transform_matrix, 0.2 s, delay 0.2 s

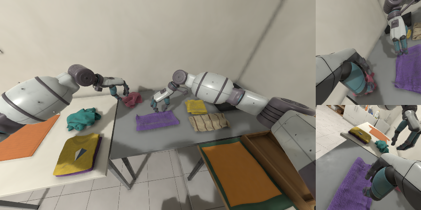R 717 -121 907, 0 2 -100, 3 100 2, 25, tips 21 36 153, 30 81 155, 6 81 154. L 788 114 1002, 12 -13 -98, -66 73 -18, 25, tips 22 -35 153, 30 -81 154, 6 -80 154. Base. Head -10 42. Camera 212 -14 1415, 73 -13 -67, -17 -98 0
right matrix: -1.000 0.028 0.001 0.717 0.028 0.999 0.022 -0.121 -0.001 0.022 -1.000 0.907; gripper: 0.025; thumb: 0.021 0.036 0.153; index: 0.030 0.081 0.155; middle: 0.006 0.081 0.154
left matrix: -0.742 -0.659 0.124 0.788 -0.671 0.730 -0.131 0.114 -0.004 -0.180 -0.984 1.002; gripper: 0.025; thumb: 0.022 -0.035 0.153; index: 0.030 -0.081 0.154; middle: 0.006 -0.080 0.154
base: 0.000 0.000 0.000
head: -0.175 0.734

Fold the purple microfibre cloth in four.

right matrix: -1.000 -0.029 0.006 0.713 -0.029 0.999 0.025 -0.115 -0.007 0.024 -1.000 0.906; middle: 0.006 0.081 0.155
left matrix: -0.705 -0.697 0.132 0.789 -0.709 0.695 -0.121 0.116 -0.008 -0.179 -0.984 1.007; gripper: 0.024; thumb: 0.021 -0.035 0.153; middle: 0.006 -0.081 0.154
head: -0.176 0.735
